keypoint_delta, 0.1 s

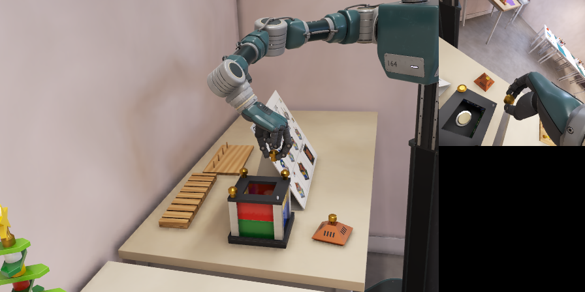R 97 448 1071, 0 100 0, 94 0 -35, 17, tips 15 30 124, 24 63 125, 6 61 125, -10 43 56, -22 41 51. Base. Camera 714, -3 36 93, 100 9 0

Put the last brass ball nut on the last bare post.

R506544494514499491487499503t501516496i498490497m500494497r500499500l500500500 B500500500
